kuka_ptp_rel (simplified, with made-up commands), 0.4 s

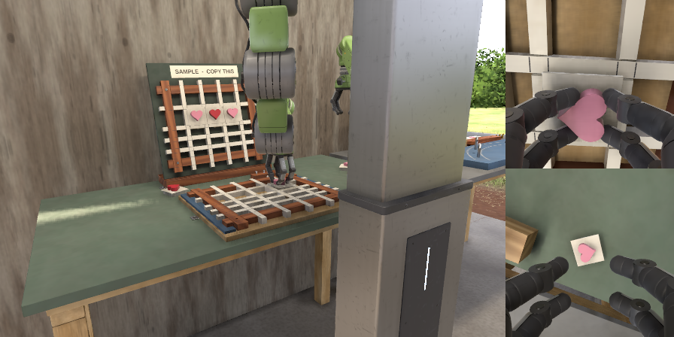R joints 30 10 69 39 105 165 49, 502 -444 1100, 0 0 -100, 90 44 0, 35, tips 18 -25 146, 18 25 146, -18 25 146, -18 -26 146. L joints -37 -4 28 82 129 135 -12, 397 -36 895, 0 1 -100, 100 3 0, 18, tips 18 17 146, 18 -16 145, -18 -17 146, -18 17 146. Torso joints 817. Base. Camera -524 587 1210, 85 -47 -24, -50 -87 -3

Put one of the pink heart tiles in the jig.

R: PTP_REL {A1 -0.03, A2 0.13, A3 -0.15, A4 -0.01, A5 0.02, A6 -0.03, A7 0.05}
R: GRIP(34.5)
L: PTP_REL {A1 0.14, A2 0.32, A3 -0.95, A4 -0.24, A5 1.05, A6 -1.50, A7 0.90}
L: GRIP(2.9)
L: SET_middle({middle_x 0.0, middle_y 0.0, middle_z -1.0})
